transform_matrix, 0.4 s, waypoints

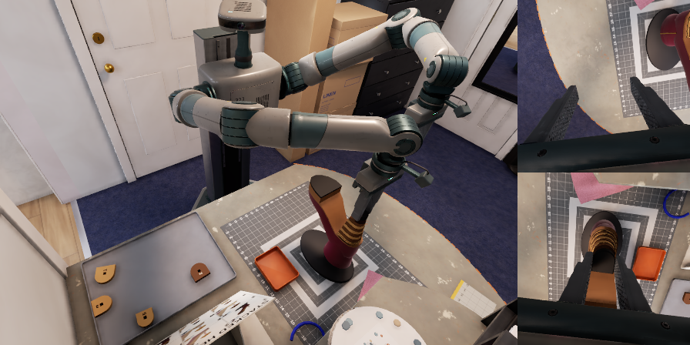R 708 7 310, -1 0 -100, 4 -100 0, 33. L 633 247 369, 0 0 -100, 3 -100 0, 81. Base. Camera 952 -505 909, -59 40 -70, 52 85 4
right matrix: 0.999 0.040 -0.012 0.708 0.040 -0.999 -0.001 0.007 -0.012 0.000 -1.000 0.310; gripper: 0.033
left matrix: 1.000 0.031 0.000 0.633 0.031 -1.000 0.000 0.247 0.000 0.000 -1.000 0.369; gripper: 0.081
base: 0.000 0.000 0.000

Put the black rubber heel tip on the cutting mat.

right matrix: 0.999 0.040 -0.004 0.677 0.040 -0.999 0.002 -0.033 -0.004 -0.002 -1.000 0.350; gripper: 0.023
left matrix: 1.000 0.031 0.003 0.631 0.031 -1.000 0.001 0.245 0.003 0.000 -1.000 0.370
